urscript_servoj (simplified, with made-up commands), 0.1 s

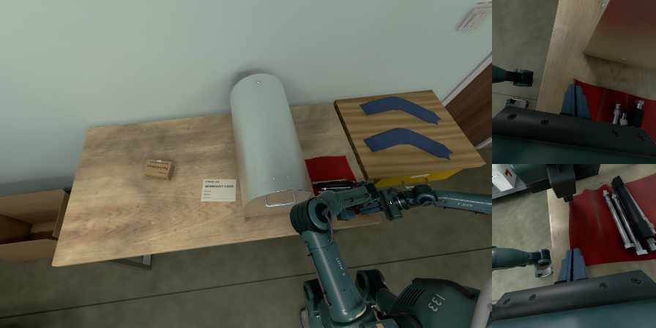R joints 79 47 -99 111 -75 34 -39, 418 -32 822, 5 74 -67, 100 -6 1, 2. L joints 104 14 -121 97 94 -88 -14, 436 128 822, 3 46 -89, 100 -4 1, 2. Torso joints 305. Base. Camera 206 471 1728, 48 -6 -87, -15 -99 -1
right: servoj([1.3817, 0.8249, -1.7338, 1.9339, -1.3132, 0.5892, -0.6739])
right: rq_move(251)
left: servoj([1.8147, 0.2458, -2.1044, 1.6924, 1.6404, -1.5420, -0.2466])
left: rq_move(251)
set_torso([0.305])
set_base([0.000, 0.000, 0.0000])

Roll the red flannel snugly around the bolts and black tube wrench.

right: servoj([1.3876, 0.8255, -1.7316, 1.9362, -1.3117, 0.5950, -0.6680])
right: rq_move(255)
left: servoj([1.8201, 0.2481, -2.1010, 1.6935, 1.6451, -1.5479, -0.2495])
left: rq_move(255)
